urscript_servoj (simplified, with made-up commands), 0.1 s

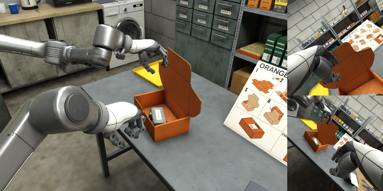R joints -7 80 12 139 63 -58 32, 505 -395 258, 19 6 -98, 93 31 20, 26, tips 15 30 134, 25 71 136, 7 72 135, -11 44 72. L joints 66 11 -54 85 6 -80 65, 765 -109 269, 42 -5 -91, -90 11 -42, 34, tips 14 -25 134, 25 -76 135, 7 -76 135, -11 -44 70. Torso joints 727. Base. Camera 352 -799 667, 38 75 -55, 89 -46 -3
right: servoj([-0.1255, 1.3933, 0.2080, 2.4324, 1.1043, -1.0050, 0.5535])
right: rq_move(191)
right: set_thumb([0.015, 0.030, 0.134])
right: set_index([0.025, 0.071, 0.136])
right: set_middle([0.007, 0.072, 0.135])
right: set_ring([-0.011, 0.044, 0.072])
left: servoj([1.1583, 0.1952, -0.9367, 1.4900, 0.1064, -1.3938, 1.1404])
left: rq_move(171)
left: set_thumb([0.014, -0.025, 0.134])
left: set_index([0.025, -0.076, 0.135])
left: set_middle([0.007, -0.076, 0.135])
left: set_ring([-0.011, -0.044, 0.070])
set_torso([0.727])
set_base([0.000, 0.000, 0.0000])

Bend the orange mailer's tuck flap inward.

right: rq_move(192)
right: set_thumb([0.015, 0.029, 0.134])
left: servoj([1.1955, 0.1952, -0.9415, 1.4385, 0.0327, -1.3340, 1.1782])
left: rq_move(166)
left: set_thumb([0.014, -0.024, 0.134])
left: set_index([0.025, -0.077, 0.135])
left: set_middle([0.007, -0.077, 0.135])
left: set_ring([-0.011, -0.043, 0.072])
set_base([0.000, 0.000, 0.0003])
